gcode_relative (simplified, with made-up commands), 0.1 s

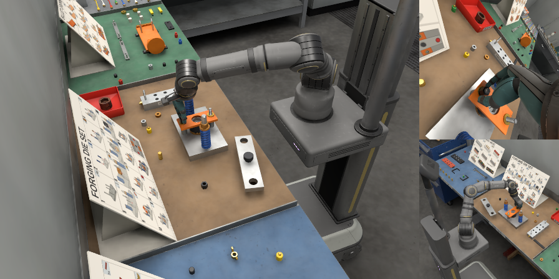R 525 -29 92, -2 18 -98, 9 -98 -18, 14, tips 13 21 104, 13 59 106, 5 37 55. Base. Camera 692 847 825, -20 -70 -69, -94 33 -5

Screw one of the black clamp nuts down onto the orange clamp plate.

G91 G1 X0.4 Y0.4 Z0.3 A0.1 B0.1 C12.6 S15.5
M100 (middle) 0.0 0.4 1.6
